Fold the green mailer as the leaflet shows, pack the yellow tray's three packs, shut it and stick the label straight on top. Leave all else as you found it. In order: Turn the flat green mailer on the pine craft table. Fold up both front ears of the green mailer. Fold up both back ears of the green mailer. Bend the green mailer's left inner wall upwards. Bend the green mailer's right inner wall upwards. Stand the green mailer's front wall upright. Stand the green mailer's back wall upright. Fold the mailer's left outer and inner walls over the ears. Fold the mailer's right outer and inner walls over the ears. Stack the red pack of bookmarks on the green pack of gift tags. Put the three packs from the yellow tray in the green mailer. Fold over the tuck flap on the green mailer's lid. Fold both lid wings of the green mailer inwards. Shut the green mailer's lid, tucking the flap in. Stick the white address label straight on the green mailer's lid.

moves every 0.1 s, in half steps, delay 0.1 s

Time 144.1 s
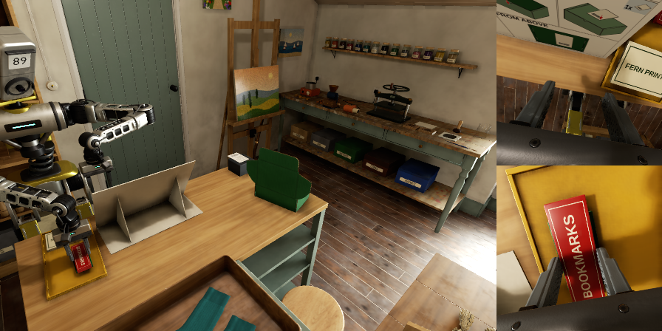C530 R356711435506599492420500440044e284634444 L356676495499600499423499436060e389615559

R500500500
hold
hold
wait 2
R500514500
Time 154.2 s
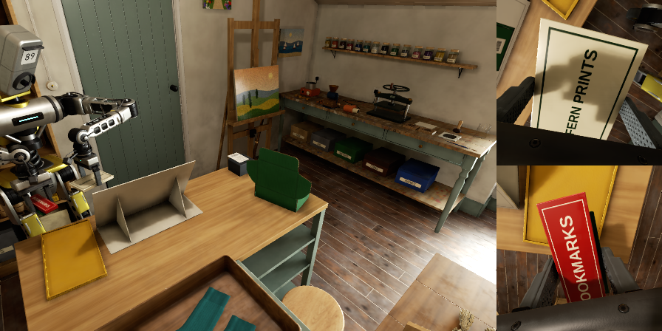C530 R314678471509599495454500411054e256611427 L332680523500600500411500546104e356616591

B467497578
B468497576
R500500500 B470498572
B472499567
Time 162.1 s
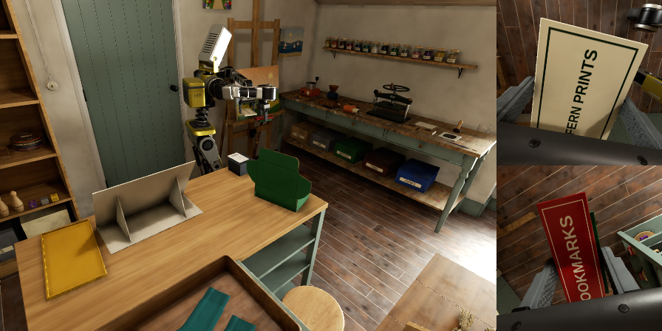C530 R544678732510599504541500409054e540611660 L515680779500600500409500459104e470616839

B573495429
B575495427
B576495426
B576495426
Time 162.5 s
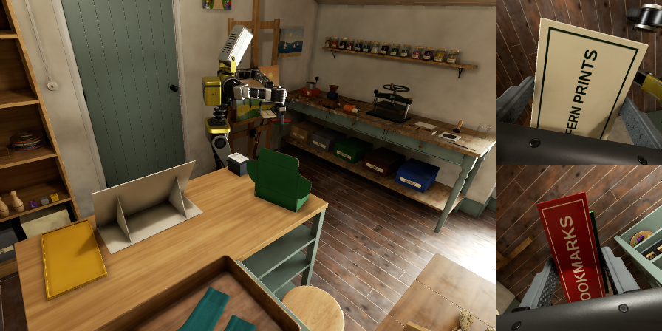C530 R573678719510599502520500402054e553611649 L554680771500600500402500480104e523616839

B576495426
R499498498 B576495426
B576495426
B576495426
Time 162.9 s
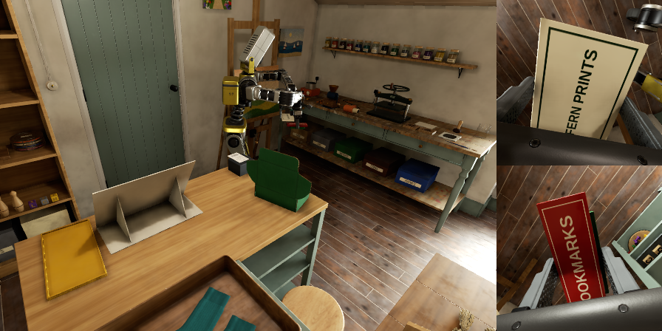C530 R601678696510599499495500400054e566611632 L597680751500600500400500505104e590616822

R499500498 B576495426
B575495427
B574495428
B573495428
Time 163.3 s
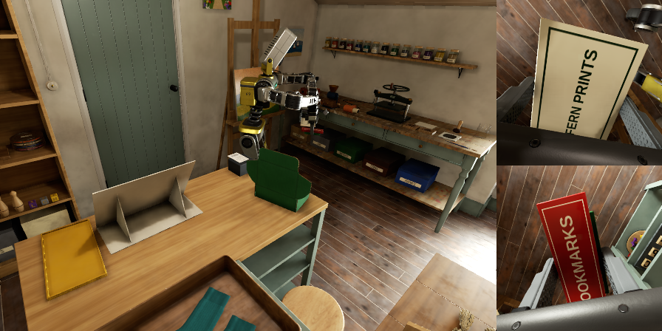C530 R619678674510599497475500403054e571611620 L626680729500600500403500525104e627616804

B573495429
B572495431
B570495432
B568496433
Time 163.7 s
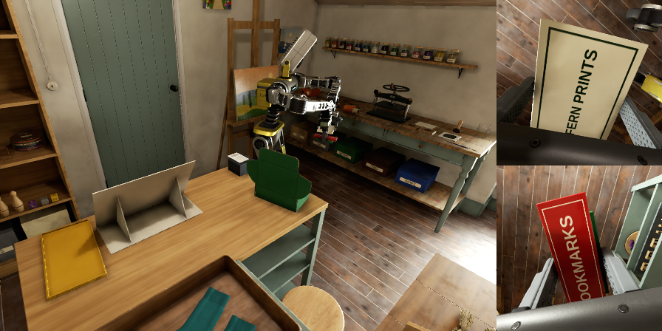C530 R634678643509599495453500412054e575611599 L654680694500600500412500547104e678616762

B566496435
B565496437
B563497439
B561497441
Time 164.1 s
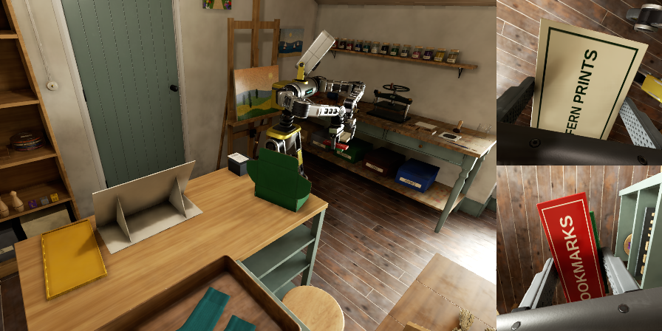C530 R640678619508599494439500421054e575611588 L668680666500600500421500561104e700616734

B558497443
B556497446
B553498448
B550498451
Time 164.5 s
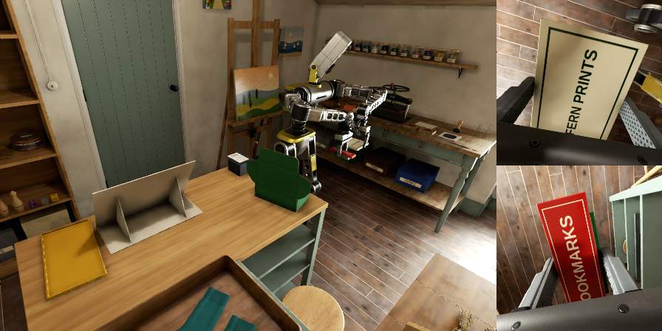C530 R642678594507599492426500432054e572611575 L678680636500600500433500574104e721616696

B548498454
B545498457
B542498459
B538499462
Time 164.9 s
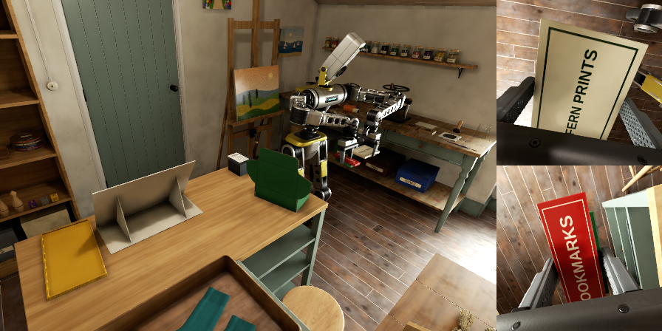C530 R641678572506599491417500444054e568611562 L682680608500600500445500583104e735616656

R501498502 L499498503 B535499466
B532499469
B529499472
B525499475
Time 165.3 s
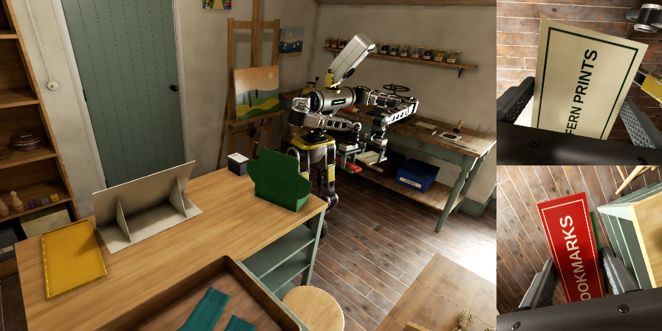C530 R638678558505599491412500453054e565611556 L683680591500600500453500588104e740616633

B521500479
B518500483
B515500486
B511500490
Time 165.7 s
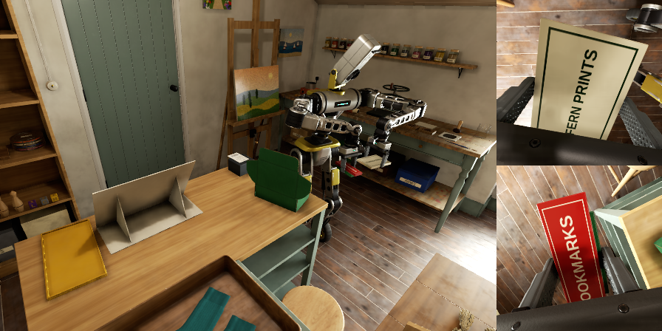C530 R636678551504599491410500457054e563611553 L682680581500600500457500590104e742616622

R500500500 B507500493
L501498502
hold
hold
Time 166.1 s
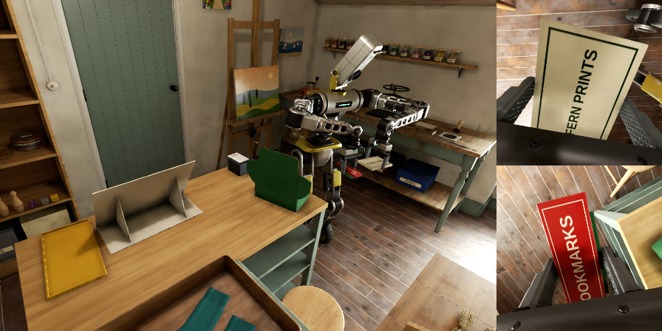C530 R635678549504599491409500459054e562611551 L682680578500600500459500591104e742616617

hold
L500500500
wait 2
B500500499
B500500494
B501500486
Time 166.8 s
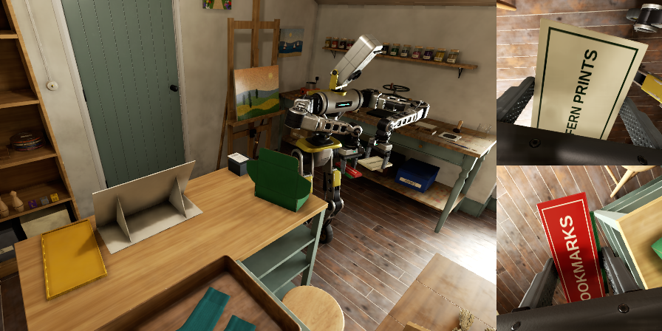C530 R635678549504599490409500459054e561611552 L682680578500600500460500591104e742616616

B503500476
L499498498 B504500467
R497500499 B504500458
B504500450
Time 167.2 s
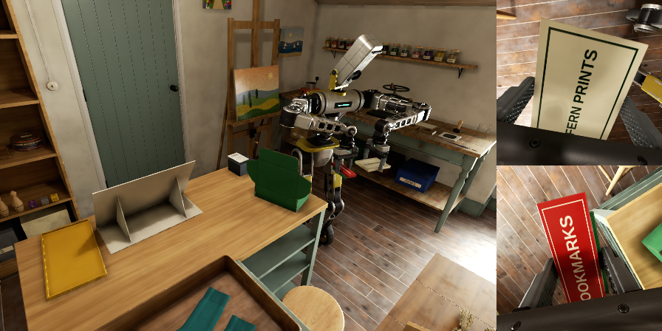C530 R627678548503599490406500467054e555611555 L676680573500600500467500594104e740616609

B505500443
B506499437
L499500498 B507499432
B507500427
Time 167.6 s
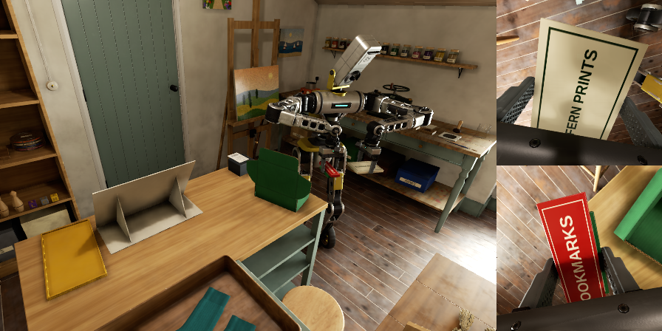C530 R608678549502599490401500484054e540611568 L661680565500600500484500599104e731616589

L498500501 B508500423
B508499421
B508499419
B508499418
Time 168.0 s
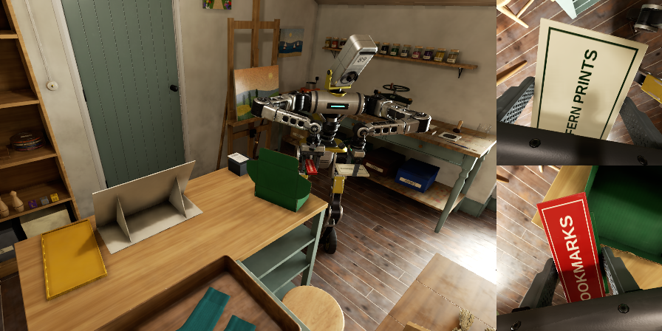C530 R582678555499599490401500510054e520611594 L637680556500600500510500599104e709616559

B508500419
B507500421
B507500423
B507499427
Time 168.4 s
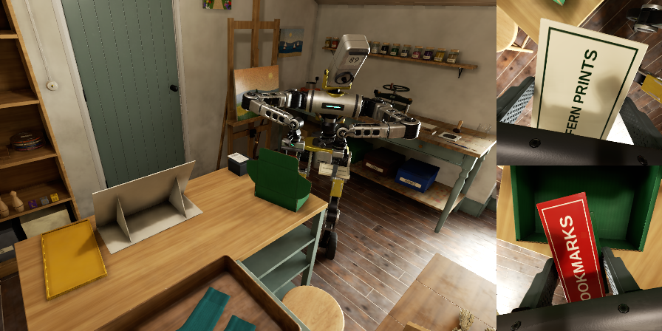C530 R560678567497599490406500534054e509611619 L614680555500600500534500594104e684616540

B507499432
B506499437
B505500443
B505500451
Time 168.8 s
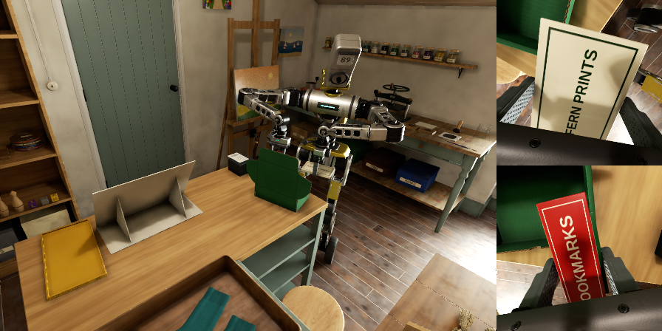C530 R545678580495599491414500551054e505611641 L596680558500600500552500586104e662616530

B504500459
L502498499 B503500467
B502500476
R502498499 B502500485
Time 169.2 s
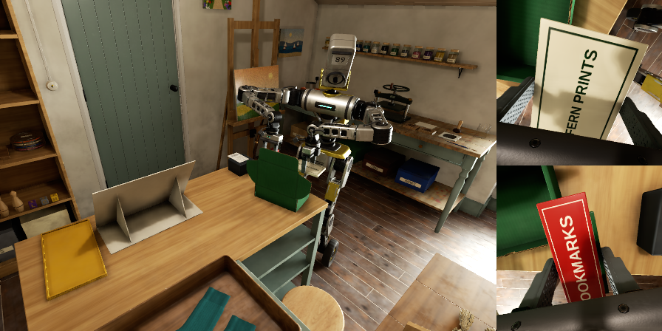C530 R538678588494599492420500560054e505611653 L587680561500600500560500580104e649616526

L502500499
hold
hold
hold
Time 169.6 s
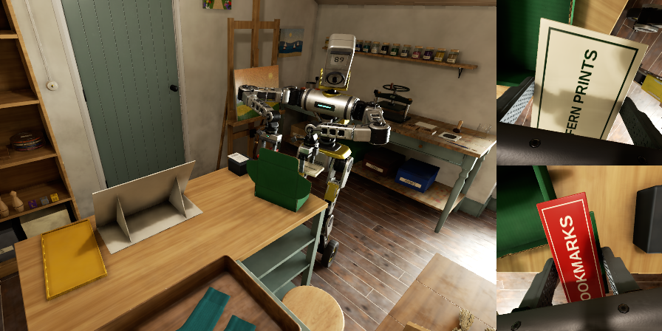C530 R538678588494599492421500561054e505611654 L586680561500600500561500579104e648616526

R500500500
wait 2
R496500501500486500500 L467506487500498500500
R492502498500472500500 L434512475500496500500
R488504496500466500500 L421516469500496500500
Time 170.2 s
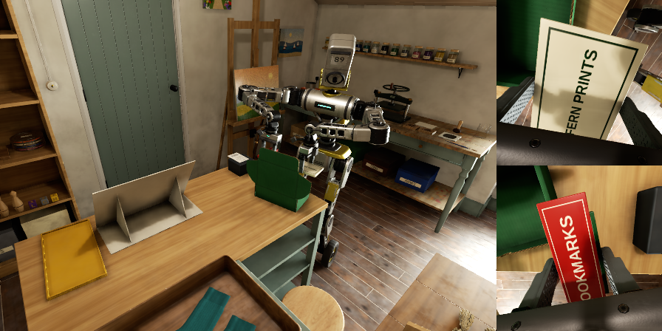C530 R537678588494599491417500555054e505611655 L581681559500600500560500580104e644617527

R489504498500464500500 L423516468500496500500
R490504500500464500500 L423516468500496500500
R490504500500466500500 L424520470500496500500
R489504498500466500500 L439538474
